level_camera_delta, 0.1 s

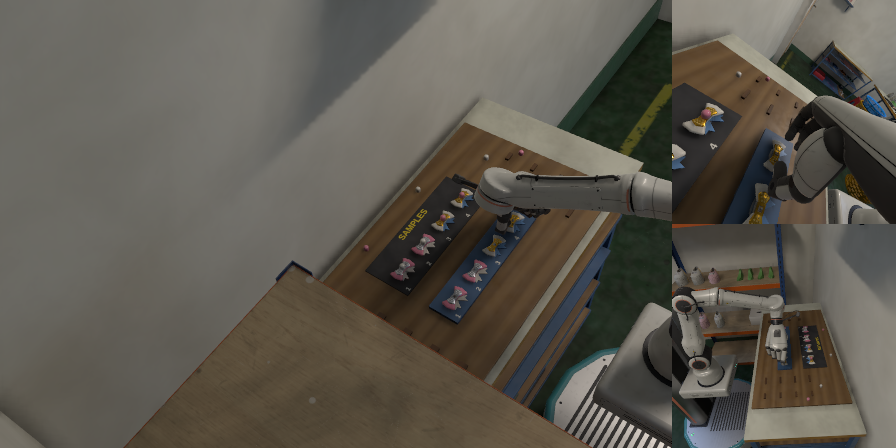R 278 1439 1094, 0 100 2, 66 -2 75, 27, tips 23 33 155, 23 100 156, 9 62 105, -14 57 93, -30 56 84. Base. Camera 2332, -9 79 61, 99 12 0

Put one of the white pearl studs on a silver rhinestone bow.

R499496505500500500494t501507500i501494500m500500499r500500500l500500500 B500500500
